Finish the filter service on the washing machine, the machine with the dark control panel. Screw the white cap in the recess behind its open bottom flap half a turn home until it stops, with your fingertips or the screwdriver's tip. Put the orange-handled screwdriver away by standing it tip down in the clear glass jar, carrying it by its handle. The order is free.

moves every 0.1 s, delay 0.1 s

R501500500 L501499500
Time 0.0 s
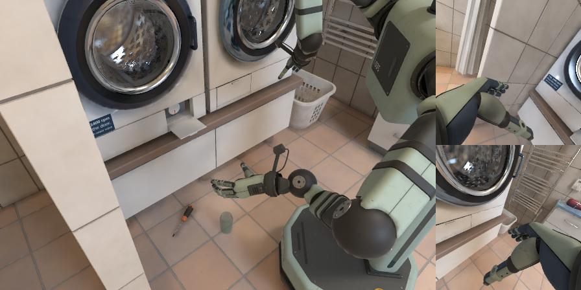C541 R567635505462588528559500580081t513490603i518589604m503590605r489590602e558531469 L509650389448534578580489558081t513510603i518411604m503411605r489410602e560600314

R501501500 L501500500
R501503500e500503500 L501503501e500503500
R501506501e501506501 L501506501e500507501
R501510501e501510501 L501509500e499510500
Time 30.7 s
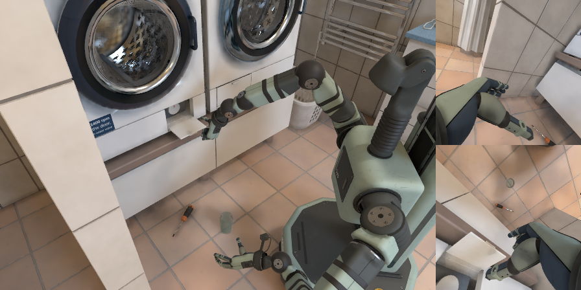C541 R487694489437541566501585448052t512496604i513582606m506537562r492534556e573612459 L509749389448534578580489558081t513510603i518411604m503411605r489410602e560699314

R500516499486514504500
R500516500486514505500
R500515501486513505500e493506512
R500514500486513504500e494507512
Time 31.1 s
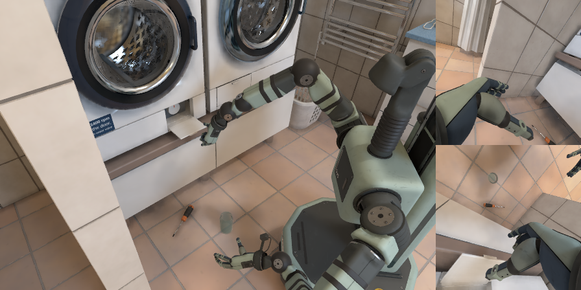C541 R487701489448551568484573433052t512496604i513582606m506537562r492534556e570614465 L509749389448534578580489558081t513510603i518411604m503411605r489410602e560698314

R500514500487514504500e494507514
R500514500487514505500e494507516
R500514500486513505500
R499514500486513505500
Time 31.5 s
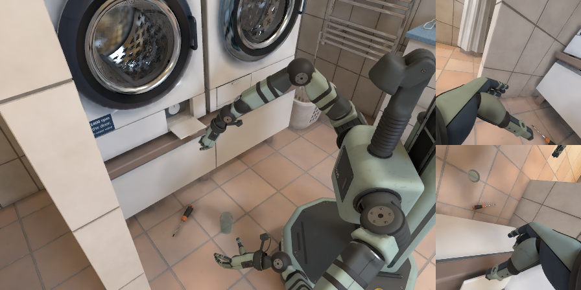C541 R487708488459563566463555425052t512496604i513582606m506537562r492534556e568616471 L509749389448534578580489558081t513510603i518411604m503411605r489410602e560698314

R499515501487514505500
R498514500487514505500
R498514500487514504500
R497514501487514505500
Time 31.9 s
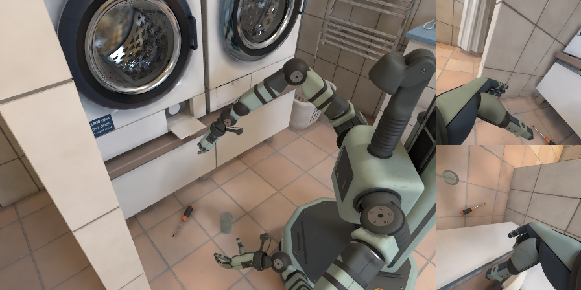C541 R487715488468572561444538426052t512496604i513582606m506537562r492534556e566620478 L509749389448534578580489558081t513510603i518411604m503411605r489410602e560698314

R496515501487514505500
R496515501487514505500
R496515500487514505500
R496515500487514505500
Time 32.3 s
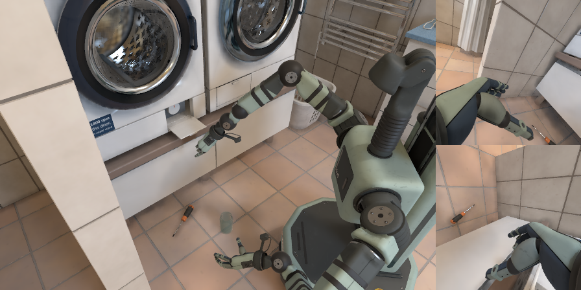C541 R485721488474580554429523433052t512496604i513582606m506537562r492534556e564625483 L509749389448534578580489558081t513510603i518411604m503411605r489410602e560698314

R496515501487514505500
R496515501488514505500
R496514501488514505500
R496515500487514505500
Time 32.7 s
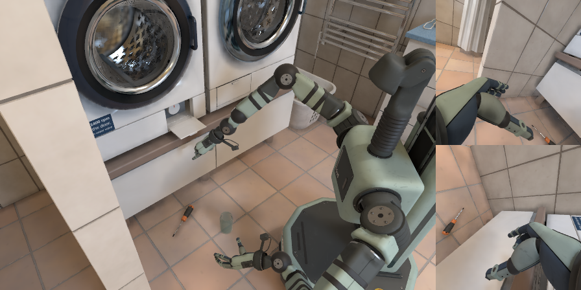C541 R483728488479587544416506447052t512496604i513582606m506537562r492534556e562631488 L509749389448534578580489558081t513510603i518411604m503411605r489410602e560698314

R496516500487514505500
R495516500487514505500
R494515501488514505500
R494515501488514506500
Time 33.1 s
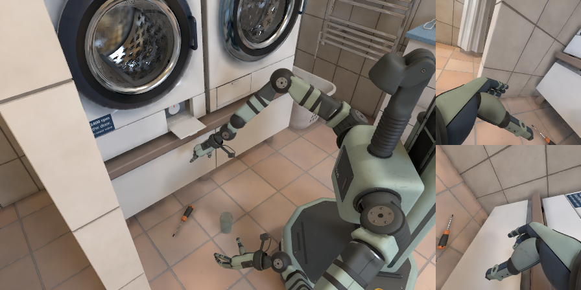C541 R481736487481594530406491468052t512496604i513582606m506537562r492534556e560638492 L509749389448534578580489558081t513510603i518411604m503411605r489410602e560698314

R494516500488515506500
R493516500487515506500
R493516500487514506500
R492516501488514506500
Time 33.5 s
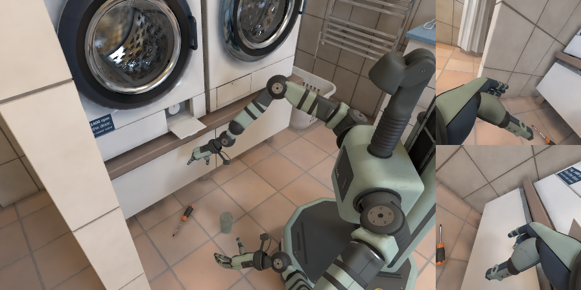C541 R478743487478596517403479492052t512496604i513582606m506537562r492534556e558647495 L509749389448534578580489558081t513510603i518411604m503411605r489410602e560698314

R492516500488514506500
R492516500488514506500
R493516501489513506500
R493515501490512505500
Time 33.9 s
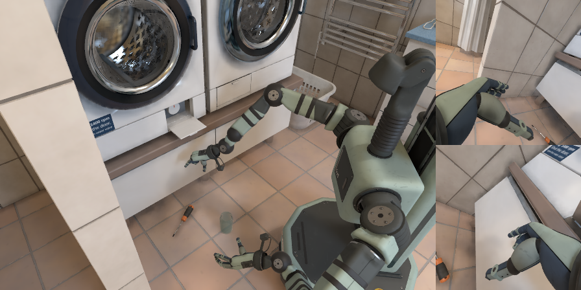C541 R474749487473596507405472513052t512496604i513582606m506537562r492534556e556656496 L509749389448534578580489558081t513510603i518411604m503411605r489410602e560698314

R494513500491511504500
R495510499492510504500
R496509499493509504500
R496508500494508504500
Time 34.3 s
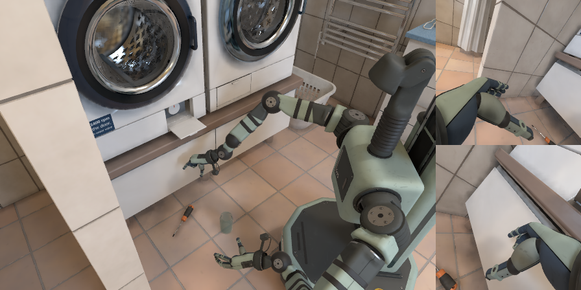C541 R472754486468595500410470531052t512496604i513582606m506537562r492534556e555663495 L509749389448534578580489558081t513510603i518411604m503411605r489410602e560698314

R497507500494506503500
R498505500496504502500
R499502500498502501500
R500500500
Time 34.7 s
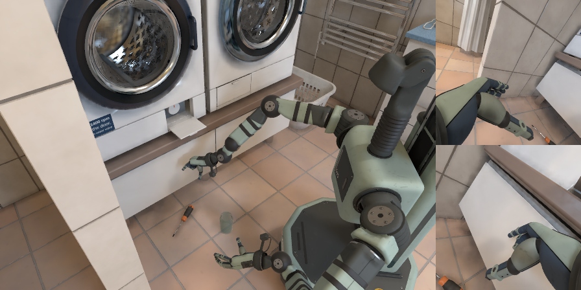C541 R470756486465594496413469538052t512496604i513582606m506537562r492534556e555667495 L509749389448534578580489558081t513510603i518411604m503411605r489410602e560698314

hold
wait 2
R500500500
R500502500e500506501 L500502500e500503500
R501507499e501511501 L500507500e500508500
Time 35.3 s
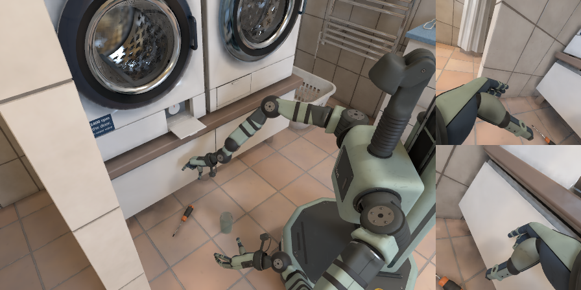C541 R470757486466594496413469538052t512496604i513582606m506537562r492534556e555668495 L509749389448534578580489558081t513510603i518411604m503411605r489410602e560699314

R501512500e500515501 L501512500e500513500
R501516500e500518499 L501516500e500517500
R500520500e499522499 L501521500e499520501
R500524500e499526498 L500525500e499523502
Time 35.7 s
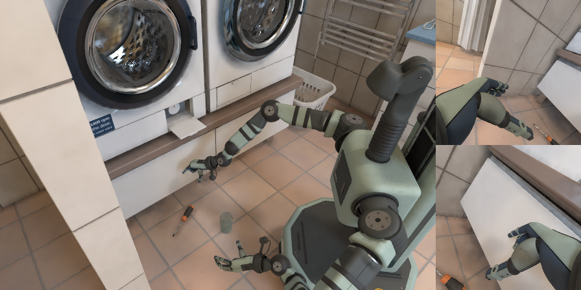C541 R470764486466594496413469538052t512496604i513582606m506537562r492534556e555675495 L509756389448534578580489558081t513510603i518411604m503411605r489410602e560706314

R500526500e499528498 L500526500e500525502
R501524500e499525499 L500523500e500523501
R501521500e500523499 L501521500e500521500
R501519500e500522499 L501520500e500521500
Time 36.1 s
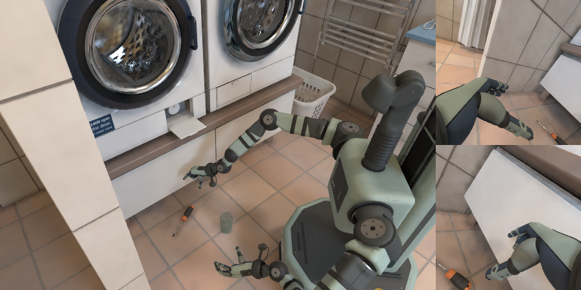C541 R470774486466594496413470538052t512496604i513582606m506537562r492534556e555685495 L509767389448534578580489558081t513510603i518411604m503411605r489410602e560715315

R500520500e500523499 L501521500e500522500
R500521500e499524499 L500521500e499522500
R501522500e500524499 L500521500e499522500
R501522500e500524499 L500522500e500523500
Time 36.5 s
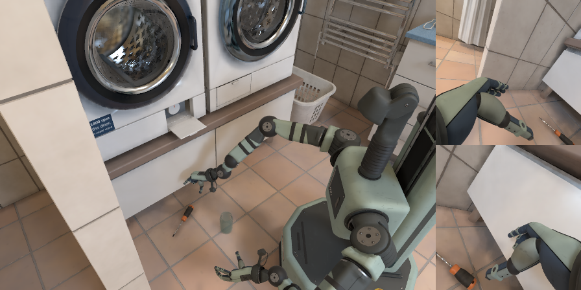C541 R470785486466594496413470538052t512496604i513582606m506537562r492534556e555694495 L509777389448534578580489558081t513510603i518411604m503411605r489410602e559725315

R500522500e500525499 L501523500e500523500
R500521500e500524499 L501521500e500522500
R501521500e500523499 L500521500e500522500
R501521500e500523499 L500521500e500522500
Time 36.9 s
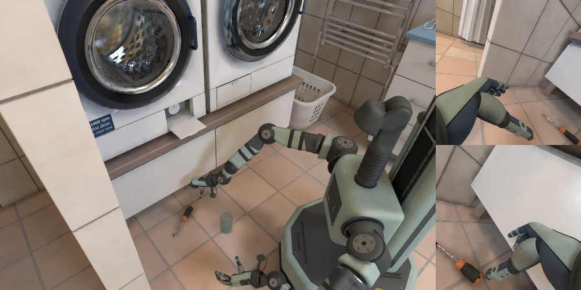C541 R470793486466594496413469538052t512496604i513582606m506537562r492534556e555704495 L509786389448534578580489558081t513510603i518411604m503411605r489410602e560734315

R500522500e500524499 L500522500e500522501
R500520500e500522499 L501520500e500520500
R500517500e500520500 L501518500e500519500
R500517500e500520500 L501518500e500519500
